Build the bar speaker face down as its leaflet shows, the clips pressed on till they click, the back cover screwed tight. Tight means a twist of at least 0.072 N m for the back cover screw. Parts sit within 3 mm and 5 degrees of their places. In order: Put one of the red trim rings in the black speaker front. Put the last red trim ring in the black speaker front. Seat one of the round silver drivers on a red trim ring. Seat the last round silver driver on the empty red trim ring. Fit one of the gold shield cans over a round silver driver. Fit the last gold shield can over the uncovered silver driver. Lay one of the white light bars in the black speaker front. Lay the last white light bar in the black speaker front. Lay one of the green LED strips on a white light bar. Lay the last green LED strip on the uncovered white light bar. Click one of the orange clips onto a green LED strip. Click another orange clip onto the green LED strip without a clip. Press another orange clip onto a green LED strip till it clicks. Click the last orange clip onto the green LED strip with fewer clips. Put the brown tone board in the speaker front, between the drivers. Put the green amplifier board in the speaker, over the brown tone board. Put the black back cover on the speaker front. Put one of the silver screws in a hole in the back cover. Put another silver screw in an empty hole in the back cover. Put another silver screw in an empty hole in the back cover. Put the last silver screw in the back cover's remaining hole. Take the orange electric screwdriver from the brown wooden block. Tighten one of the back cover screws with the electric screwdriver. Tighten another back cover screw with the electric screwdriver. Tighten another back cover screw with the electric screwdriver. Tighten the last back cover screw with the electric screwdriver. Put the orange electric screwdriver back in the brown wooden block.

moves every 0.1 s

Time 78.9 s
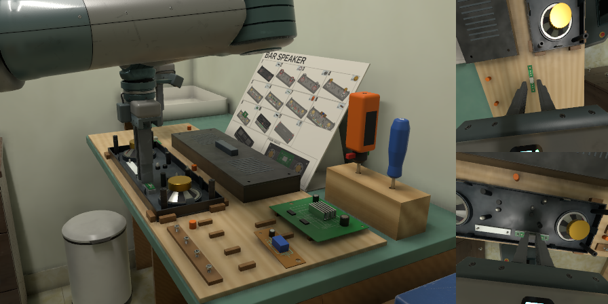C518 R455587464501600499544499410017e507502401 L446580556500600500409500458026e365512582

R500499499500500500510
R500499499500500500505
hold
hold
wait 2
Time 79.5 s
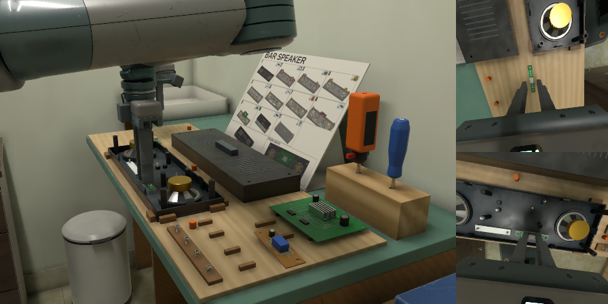C518 R455587464501600499544499410022e507502401 L446580556500600500409500458026e365512582

L500511499
L501523499
L501530499500501500500
L501528500
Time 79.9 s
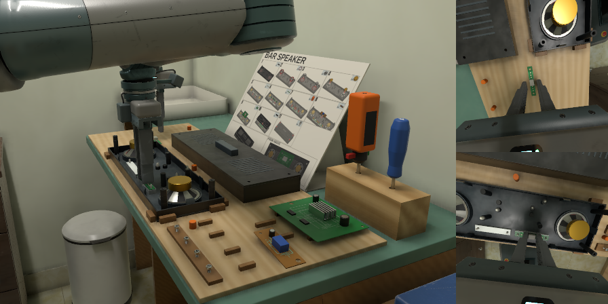C518 R455587464501600499544499410022e507502401 L446587556500600500409500459026e365514582

L500519500
hold
L499504499
hold
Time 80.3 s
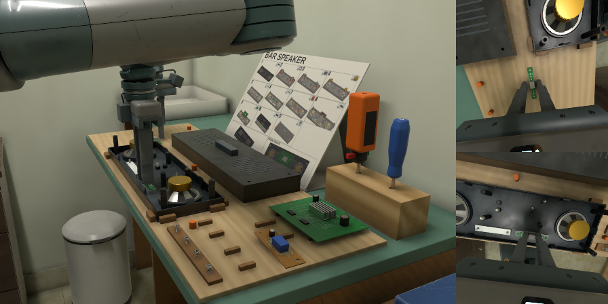C518 R455587464501600499544499410022e507502401 L446591556500600500409500459026e365517582

hold
hold
hold
L500499499500500500474
hold
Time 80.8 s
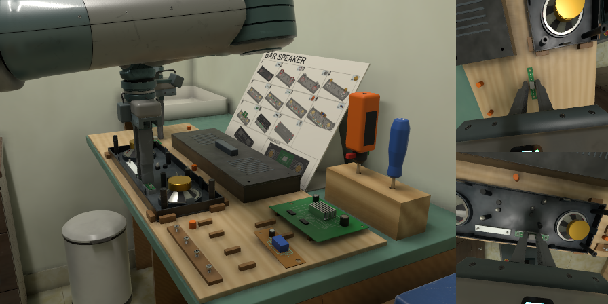C518 R455587464501600499544499410022e507502401 L446591556500600500409500459011e365517582

hold
hold
R499491498 L499489499e501494500
R500475498 L499473499e502485500
R504462491501500501500 L499457495
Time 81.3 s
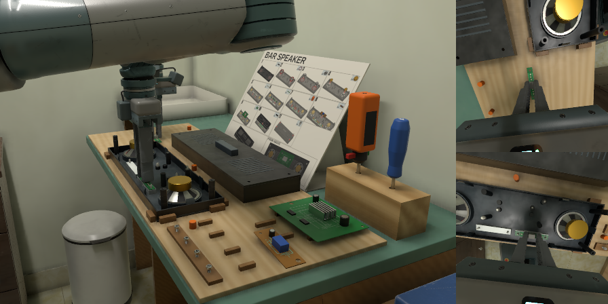C518 R455585464501600499544499410022e507500400 L446589556500600500409500459011e365516582

R511457479501499501500 L499446489
R520465464501498501500e504479445 L499451474
R529478451501496500500 L499464454
R535489443500495500505 L499480439500499500500e526488491
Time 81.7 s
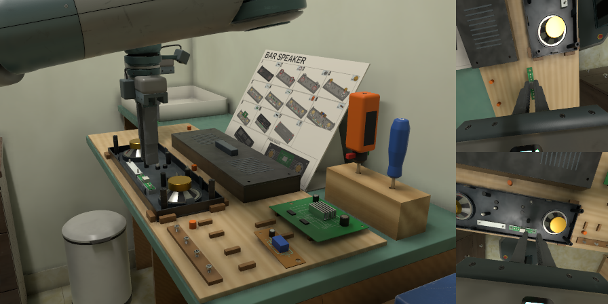C518 R461573455500600500545500411022e508493386 L446574550501600500409501459011e367509581

R537496439500495500500 L498491430e531493489
R538498438499495500500 L498496427500499500500e535494487
R537499438500495500500 L497499425e540498484
R536502439499495500500 L496499425e543497481
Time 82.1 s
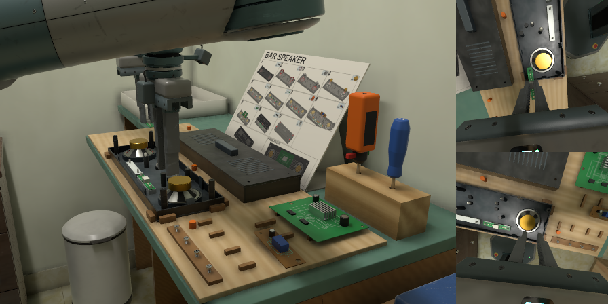C518 R473573436500600500550501414027e507495359 L446572527501600501409501458011e377506578

R534508442499496500500 L496499425e545496478
R527515453499497499500 L496499426499499501500e548496474
R518521468 L496500426
R509520483 L497505432
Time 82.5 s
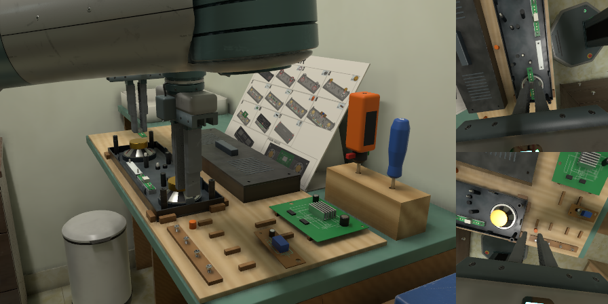C518 R482577420500600500554500416027e501501338 L445572504500600501410500457011e392504570

R503514493 L497516442
R500506498500499500500 L497525458
R499501500 L497529475
L498525488
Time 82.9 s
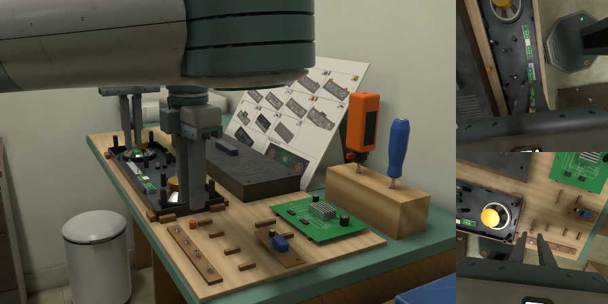C518 R483580418500600500554500416027e500503336 L444578488499600500410500457011e403508562

hold
L499507498
hold
hold
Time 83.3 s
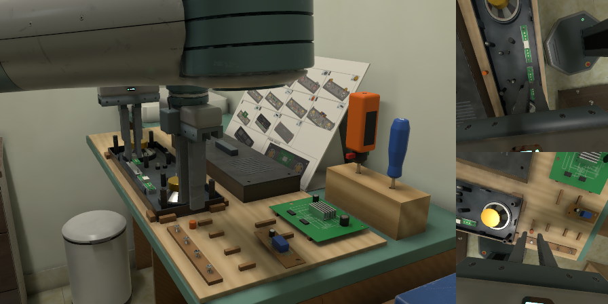C518 R483580418500600500554500416027e500503336 L444582487500600500410500457011e404511562

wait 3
R498499501 L498500502
R498499502
L498500502
hold
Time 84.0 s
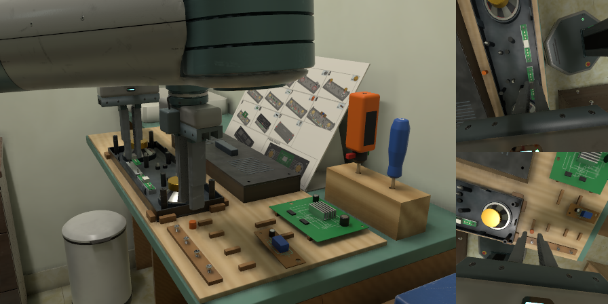C518 R483580419500600500554500416027e501503336 L444582487500600500410500457011e404511562

hold
hold
L498504500500499499500
L498509500
L498513500
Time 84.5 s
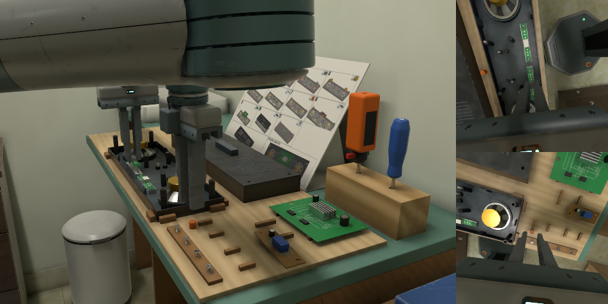C518 R483580419500600500554500416027e501503336 L444584487500600500410500456011e403512562

L499514500
L499510500
hold
hold
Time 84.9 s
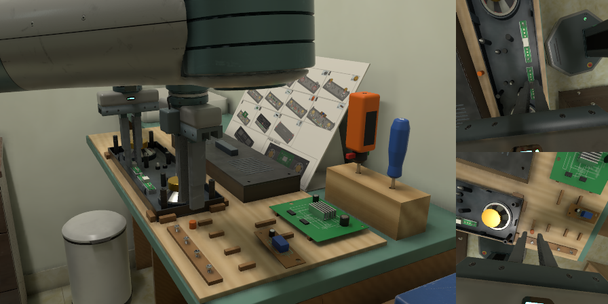C518 R483580419500600500554500416027e501503336 L444587487500600500410500456011e403515562

hold
hold
L499500500500500500510
L499500500500500500505
hold
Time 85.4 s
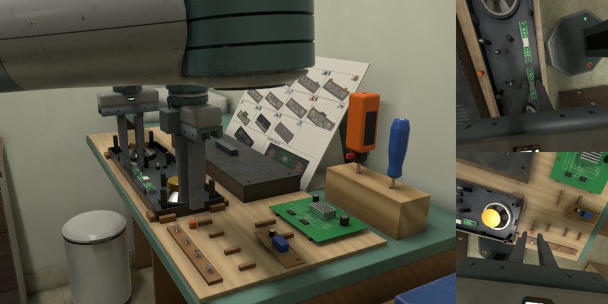C518 R483580419500600500554500416027e501503336 L444587487500600500410500456021e404515562

hold
hold
hold
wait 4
R499511501
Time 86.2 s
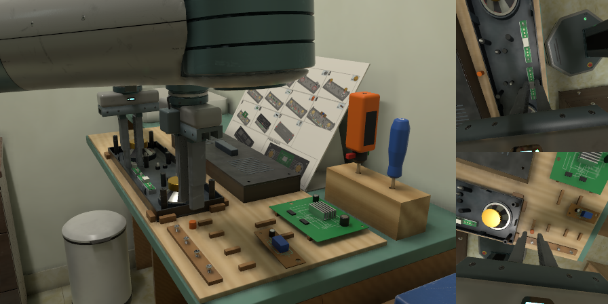C518 R483580419500600500554500416027e501503336 L444587487500600500410500456016e404515562

R499522501
R499529500499500499500
R499528500
R499519500e503507503
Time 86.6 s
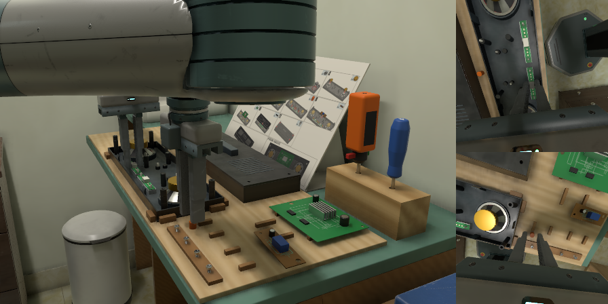C518 R483588419500600499554499416027e502507338 L444587487500600500410500456016e404515562

R499511500
hold
L498499500
hold
